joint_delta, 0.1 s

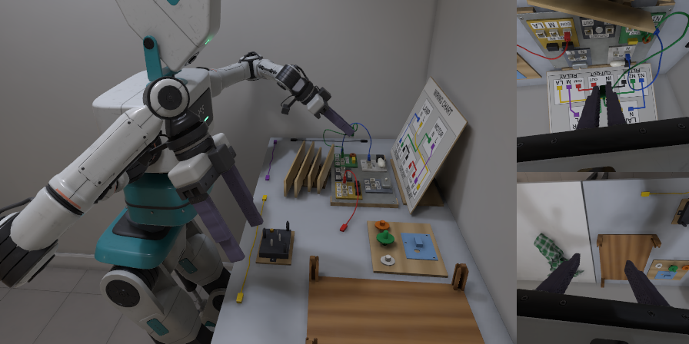R joints 108 93 -65 131 -80 105 -134, 343 -395 276, 43 -6 -90, 13 99 0, 89. L joints 86 70 -79 131 49 -80 72, 522 304 184, 72 11 -68, -15 99 0, 12. Torso joints 309. Base. Camera 489 -945 699, -18 86 -47, 98 18 -5

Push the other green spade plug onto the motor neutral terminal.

R503495503495503506501500 L466461449471423554524488 T497 B500500500
